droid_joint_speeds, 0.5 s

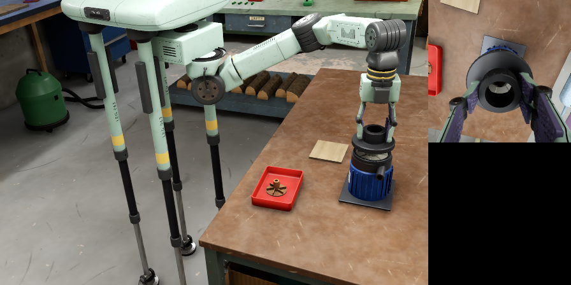R joints -37 115 85 75 67 101 -158, 791 -38 189, 0 -1 -100, 89 46 0, 53. Torso joints 619. Base. Camera 1107 -1028 752, -56 66 -50, 79 61 -8

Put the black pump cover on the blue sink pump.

[-0.01, -0.02, 0.01, 0.03, 0.01, -0.02, -0.01, 0.64, 0.000, 0.000, 0.000, 0.000]
